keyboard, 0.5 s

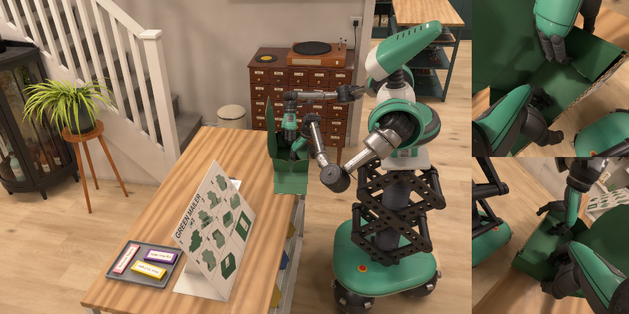R 222 1039 1718, 2 100 8, -15 8 -99, 36, tips 15 23 124, 21 74 125, 4 75 125, -12 72 122, -27 73 109. L 265 1056 1568, 35 93 -10, 89 -37 -26, 57, tips 15 -8 125, 21 -78 125, 4 -81 125, -12 -79 121, -27 -81 109. Base. Camera 1884, -4 55 84, 100 6 0

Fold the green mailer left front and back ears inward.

R> f5 w2 i2 x18 thumb 1 9 -3 index 0 -5 -1 middle 0 -4 -1 ring 0 -3 -1 little -1 -2 0 L> f1 z4
